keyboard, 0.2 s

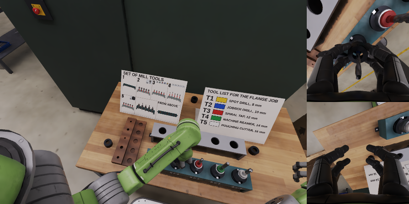R 597 647 123, -1 100 0, -88 0 48, 40, tips 19 -28 147, 18 28 147, -18 28 146, -18 -28 146. L 116 707 226, 0 100 -1, 48 -1 -88, 29, tips 19 22 145, 18 -23 146, -18 -22 145, -18 22 146. Base. Camera 886, 0 79 62, 100 0 0

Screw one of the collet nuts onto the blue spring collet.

L> a1 f16 x15
